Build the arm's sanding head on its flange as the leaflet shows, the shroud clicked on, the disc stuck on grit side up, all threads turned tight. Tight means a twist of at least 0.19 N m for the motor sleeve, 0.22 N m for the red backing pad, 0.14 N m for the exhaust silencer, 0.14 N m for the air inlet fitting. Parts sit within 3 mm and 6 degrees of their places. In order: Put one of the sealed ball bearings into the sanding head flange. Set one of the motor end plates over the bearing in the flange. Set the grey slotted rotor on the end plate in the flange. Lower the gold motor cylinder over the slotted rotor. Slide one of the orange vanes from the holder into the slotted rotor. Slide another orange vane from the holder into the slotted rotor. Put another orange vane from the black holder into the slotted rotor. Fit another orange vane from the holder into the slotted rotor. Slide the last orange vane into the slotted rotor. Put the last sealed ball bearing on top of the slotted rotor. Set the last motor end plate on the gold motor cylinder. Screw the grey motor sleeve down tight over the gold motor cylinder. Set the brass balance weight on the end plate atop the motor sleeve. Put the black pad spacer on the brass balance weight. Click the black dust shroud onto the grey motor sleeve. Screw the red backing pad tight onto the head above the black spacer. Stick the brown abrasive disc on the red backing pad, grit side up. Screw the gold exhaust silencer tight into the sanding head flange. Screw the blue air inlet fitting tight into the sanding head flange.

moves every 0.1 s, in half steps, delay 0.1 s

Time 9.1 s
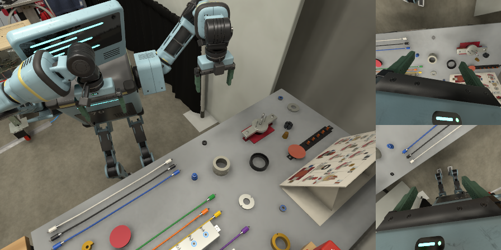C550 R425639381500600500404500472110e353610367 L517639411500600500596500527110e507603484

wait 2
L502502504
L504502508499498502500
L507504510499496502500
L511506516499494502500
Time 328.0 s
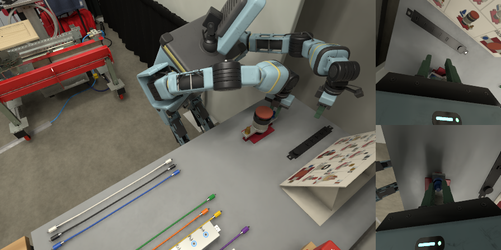C550 R595703433500600500578500437018e528622405 L629679409500600500439500420034e624642484

hold
R500492500500498500512
hold
R498494500500500500500
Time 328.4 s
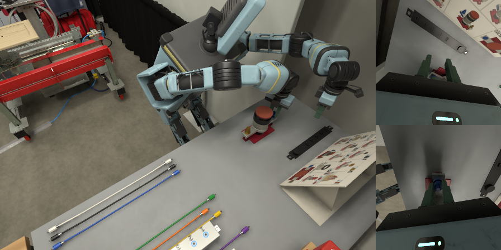C550 R595703433500600500577500436021e528622405 L629679409500600500439500420034e624642484

hold
R500504500500492500500
R500502500500454500500
R500502500500416500500
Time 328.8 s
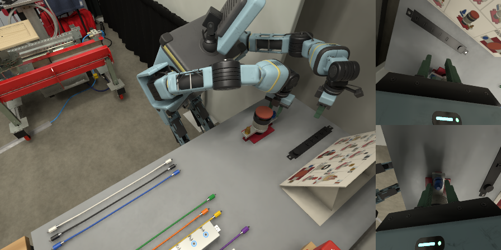C550 R595702433500600500578500438030e528622405 L629679409500600500439500420034e624642484

R500502500500398500500
R500502500500396500500
R500500500500394500500
R500500500500394500500
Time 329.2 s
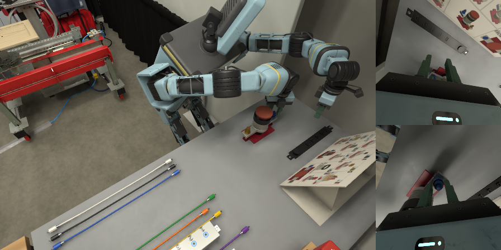C550 R595703433500600501600500505030e528627400 L629679409500600500439500420034e624642484

R500500500500396500500e502518490
R500502500500394500500
R500502500500394500500
R500502500500394500500
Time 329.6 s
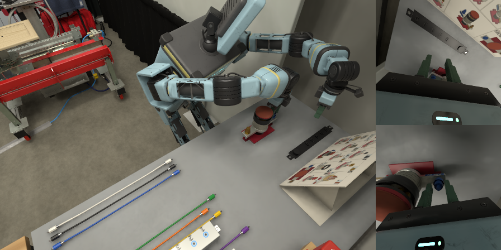C550 R595703433500600501566499575030e528632397 L629679409500600500439500420034e624642484

R500500500500394500500
R500500500500394498500
R500500500500394500500
R500500500500394500500e501512496
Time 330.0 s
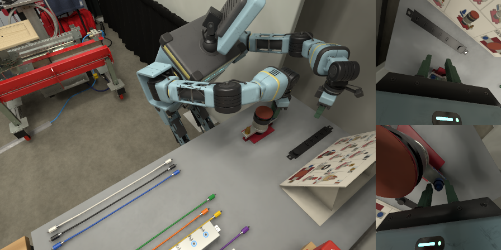C550 R595703433500600501491499600030e529637394 L629679409500600500439500420034e624642484

R500502500500394500500
R500502500500394500500
R500502500500394500500
R500500500500394500500
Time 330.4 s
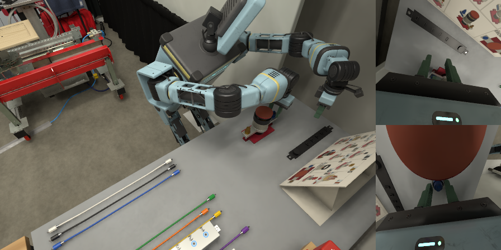C550 R595703433500600501428500569030e529641393 L629679409500600500439500420034e624642484

R500500502500394500500
R500500500500396500500
R500500500500394500500e500506498
R500502500500396500500
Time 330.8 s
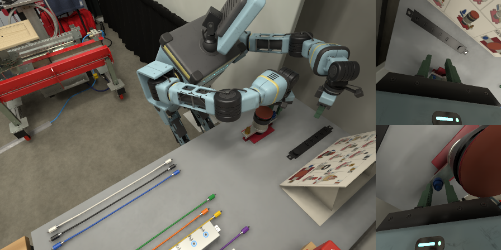C550 R595703433500600501401500485030e529645392 L629679409500600500439500420034e624642484

R500500500500396500500
R500500500500396500500
R500502500500394500500
R500502500500394500500
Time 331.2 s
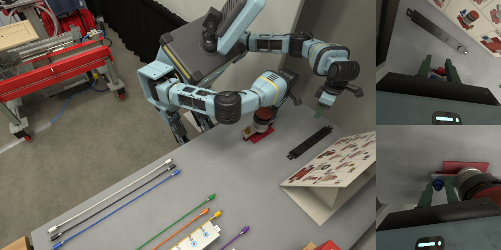C550 R595703433500600501442501418030e530647391 L629679409500600500439500420034e624642484

R500500500500394500500
R500500500500402500500
R500500500500440500500
hold
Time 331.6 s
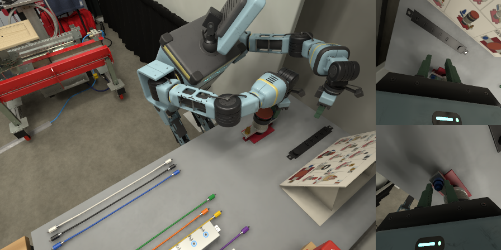C550 R595703433500600501518501402030e530650391 L629679409500600500439500420034e624642484

hold
R500500500498500500470
hold
hold
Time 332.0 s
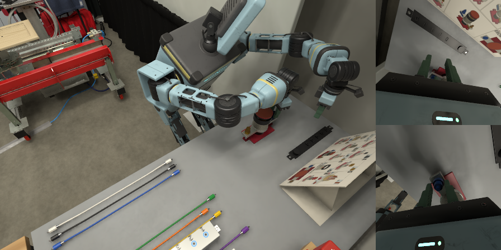C550 R595703433500600500527500404026e530650391 L629679409500600500439500420034e624642484

hold
R500500500500508500500e498490498
R500500500500548500500
R500500500500588500500
